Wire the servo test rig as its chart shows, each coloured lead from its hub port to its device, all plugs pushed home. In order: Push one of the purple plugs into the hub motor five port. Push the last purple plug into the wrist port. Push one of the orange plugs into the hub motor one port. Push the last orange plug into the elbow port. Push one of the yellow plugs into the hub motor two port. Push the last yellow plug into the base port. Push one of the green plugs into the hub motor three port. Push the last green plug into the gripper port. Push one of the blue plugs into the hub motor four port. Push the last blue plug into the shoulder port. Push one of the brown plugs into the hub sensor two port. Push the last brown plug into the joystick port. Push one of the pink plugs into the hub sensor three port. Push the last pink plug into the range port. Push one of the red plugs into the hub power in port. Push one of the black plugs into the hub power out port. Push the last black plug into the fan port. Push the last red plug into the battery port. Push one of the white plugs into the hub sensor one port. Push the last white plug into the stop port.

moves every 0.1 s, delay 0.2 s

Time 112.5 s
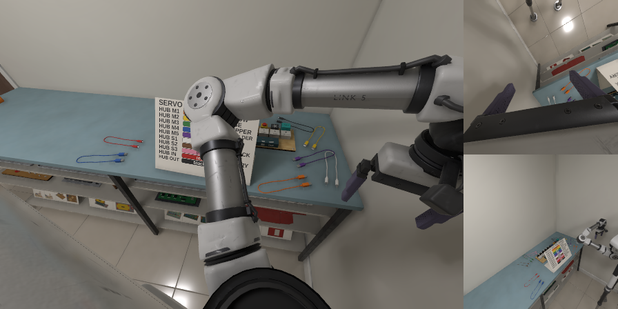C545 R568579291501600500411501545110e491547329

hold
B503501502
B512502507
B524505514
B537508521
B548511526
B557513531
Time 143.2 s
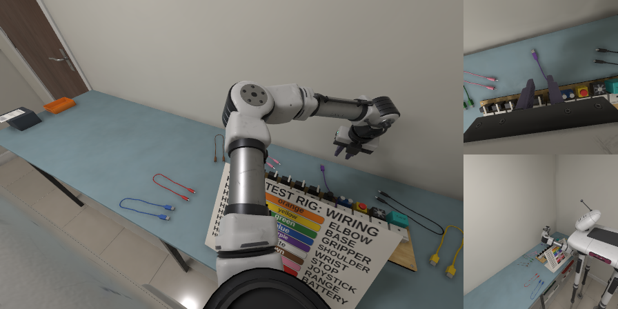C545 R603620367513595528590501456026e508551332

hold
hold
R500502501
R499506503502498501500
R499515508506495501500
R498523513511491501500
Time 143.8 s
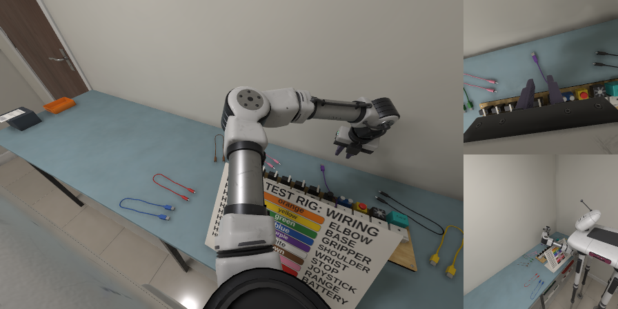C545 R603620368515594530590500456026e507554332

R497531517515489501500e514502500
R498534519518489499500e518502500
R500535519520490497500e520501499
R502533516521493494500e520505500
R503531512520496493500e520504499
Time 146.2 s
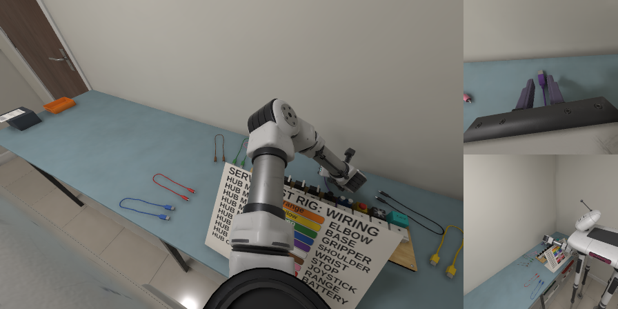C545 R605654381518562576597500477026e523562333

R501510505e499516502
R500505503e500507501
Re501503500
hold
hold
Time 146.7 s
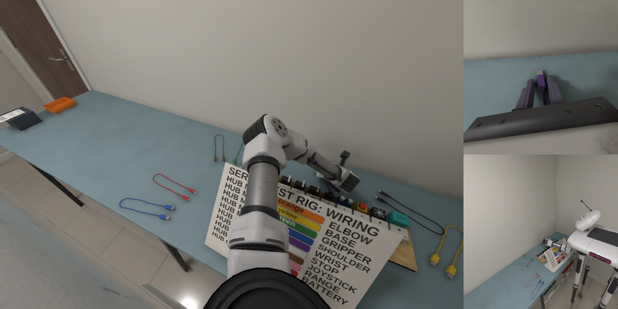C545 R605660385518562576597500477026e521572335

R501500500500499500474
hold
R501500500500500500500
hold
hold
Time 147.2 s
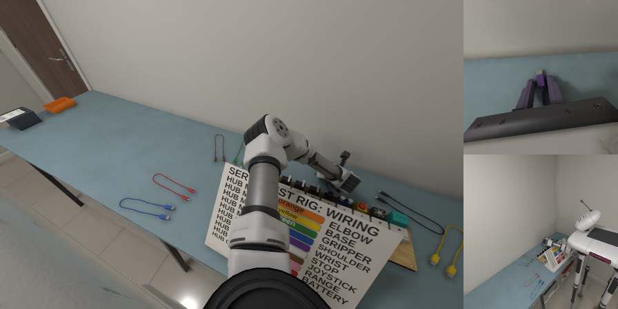C545 R606660385518562576597500478025e522571335

hold
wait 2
R500497500
R500492500
R499484500
R499478499498500500500
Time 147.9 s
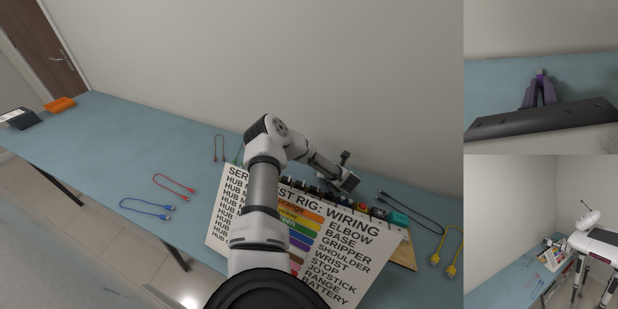C545 R606659385518562576597500477013e521571335

R496471495494500502500
R493466492488501503500
R489463486480502505500
R484464481473502507500e473474496
R479467473468504509500e471484497
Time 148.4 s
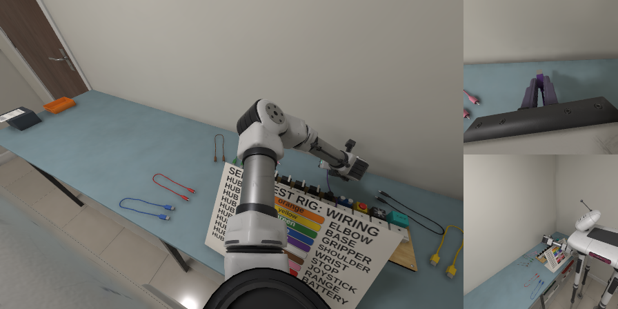C545 R604646382517570569597500476013e517561334

R472473469464505511500
R466478466463506512500
R463481464463506512500
R463486466467506511500e487506501
R467490472472506509500e491506501
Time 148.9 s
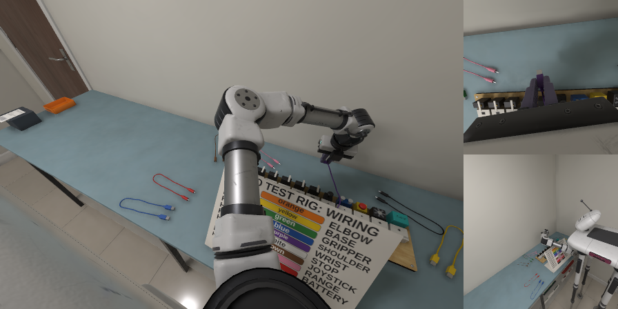C545 R591631369505598520595501468013e504553332

R476494480480505507500
R484496487487503505500
R492499493493501503500
hold
hold
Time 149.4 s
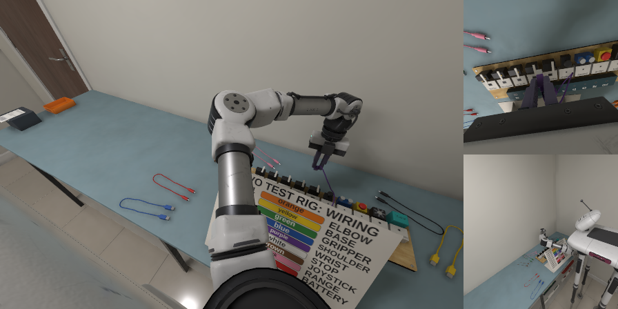C545 R578627358493599484592500460013e500556333

hold
hold
R498503499498500501500
R493512494493501505500e508502501
R486522489486502509500e516504502
R481527485480503511500e523504502
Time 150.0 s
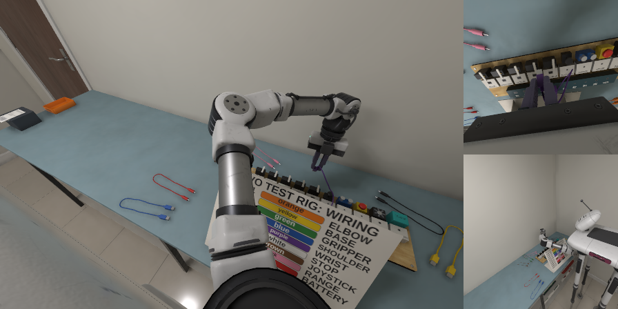C545 R577628357492598481592500460013e500557333

R478527484477502511500e525507502
R480521485478501510500e527507502
R485514489481501507500e523507501
R491507493487500504500e516504500
R495503497494500502500
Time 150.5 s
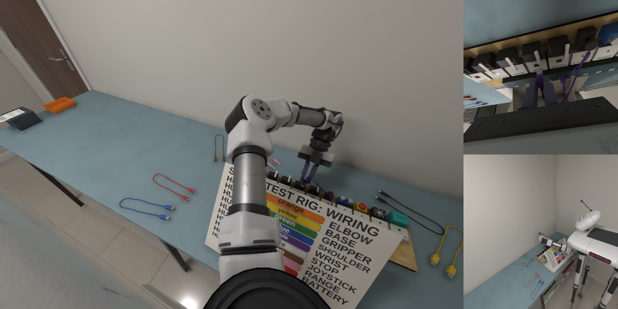C545 R568640350475583450590501456013e510559334

hold
R500500500
hold
hold
R500503500
R499506500e496508502
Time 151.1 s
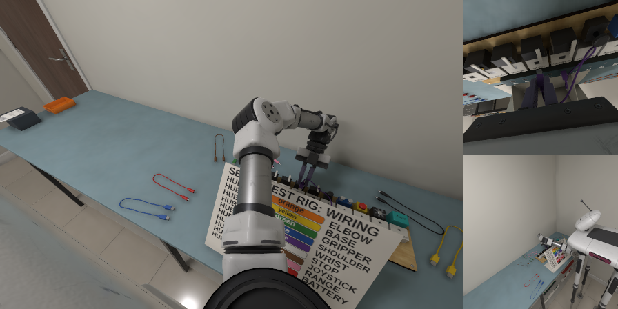C545 R566641349472578444590500456013e515561334

R498509500e495512503
R498509500e494511502
R499507499
R500505499
R500505500
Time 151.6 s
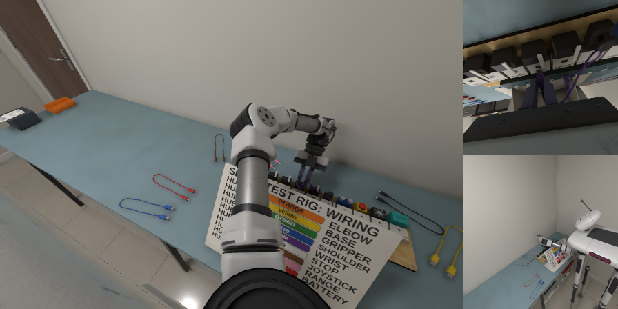C545 R566644349472578444590500456013e513564335

R500505500
R500504500
R500504500
hold
hold
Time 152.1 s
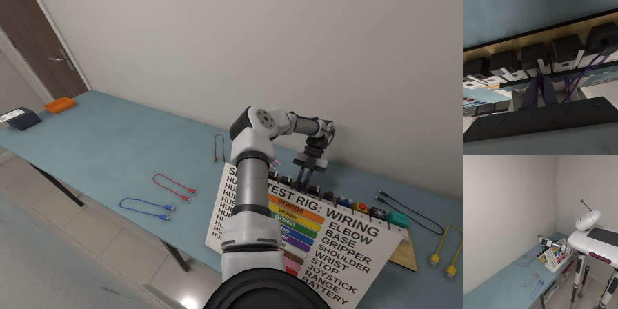C545 R566647349472578444590500456013e513566335

hold
R500504500
R500506500
R500508500500500499500
R500509500
R500509500501500499500
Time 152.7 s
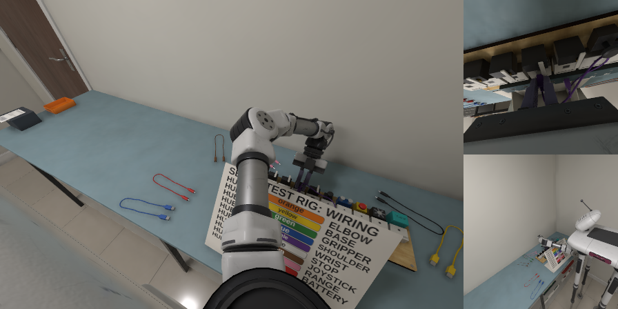C545 R566648349472578444590500456013e513567335

R500511500
R500513500
R500511500
R500512500
R500511500
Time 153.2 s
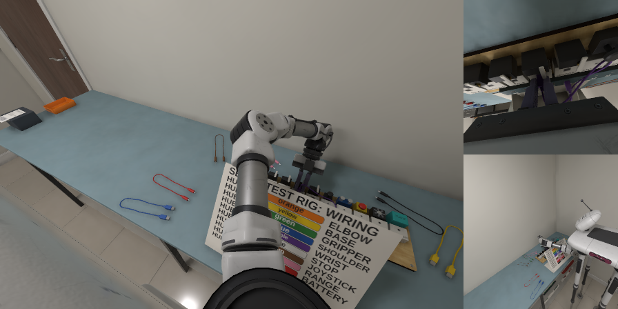C545 R566650349473578443590499456013e514569336

R500507500e499497500
R500503500501500500500
R500500500
R500499500
R500502500
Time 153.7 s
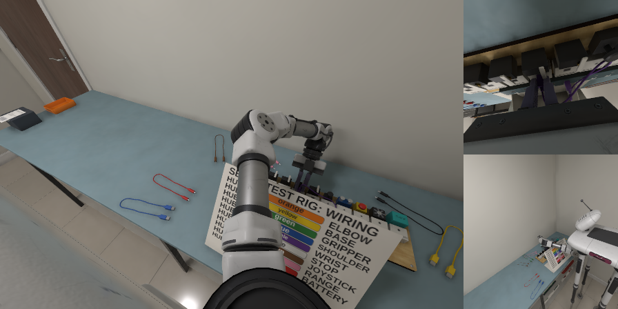C545 R566650349472577443590499456013e514569335

R500505500
R500504500
R500502500500500500510
R500501500500500500509
hold
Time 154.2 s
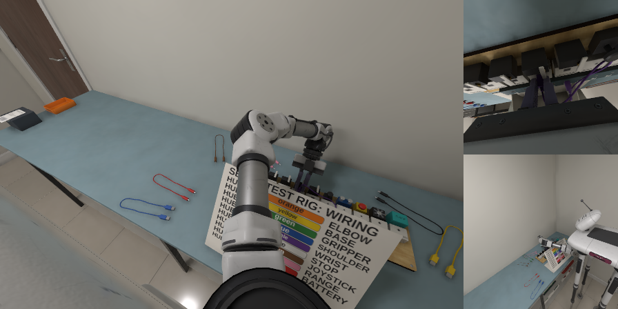C545 R566650349473578443590499456013e514569336

hold
hold
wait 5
R501498501
R502494503
R503486506
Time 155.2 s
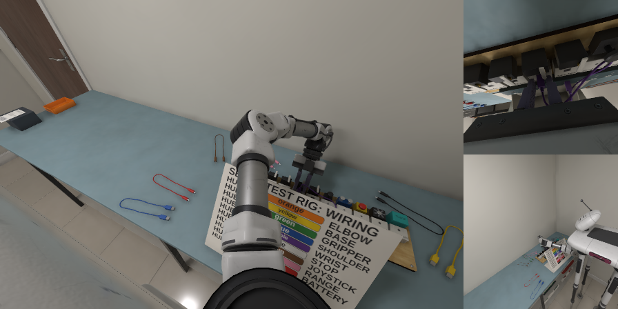C545 R566650349473578443590499456022e513569335

R505478509e507490498
R509469509502500499500e508482497
R514463508505500498504e505476495
R522460504510500495500e501470494
R531462499514501493500e497471493
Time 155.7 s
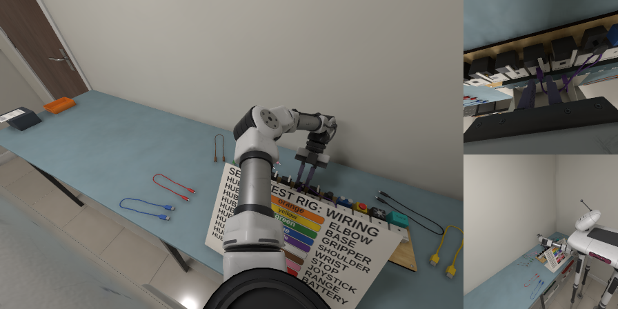C545 R568642352473578444590500456022e516565335

R539466493518501491500e495475494
R546470487521501490500e494481495
R549474481520502489500e498487496
R550478475518503490500e503498499
R549483469515504491500e511503500
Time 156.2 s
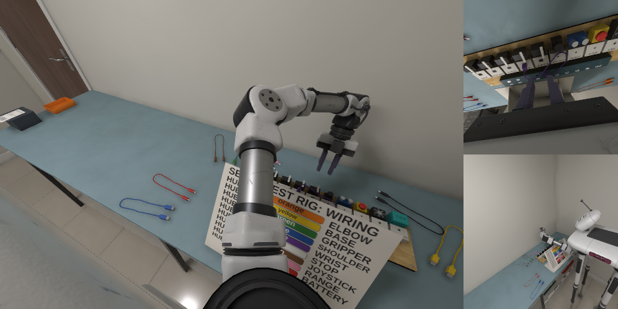C545 R584624350483593466589500455026e514552332

R548485465513504492500e517499498
R547486464512505492500e522500497
R547486463512505492500
R547487462511506493500e532501494
R547487463511505493500e534502493
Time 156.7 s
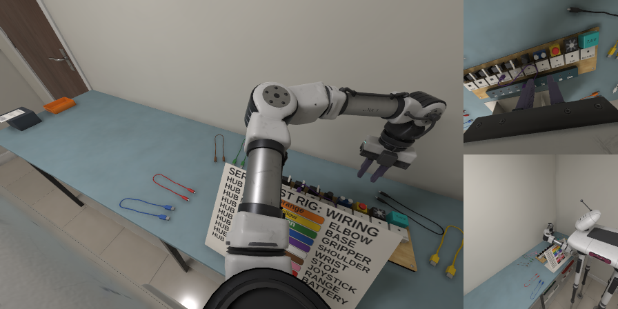C545 R608614335497600493586499449026e521551331

R542489467510505494500e532500491
R534490473508504494500e527495490
R524492481506503496500e519493491
R516495487504502497500
R508498494
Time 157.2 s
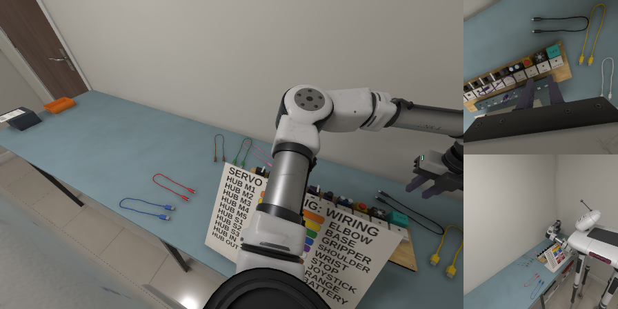C545 R629608318508599510581500442026e536550326

hold
hold
hold
B496500500
B485502500
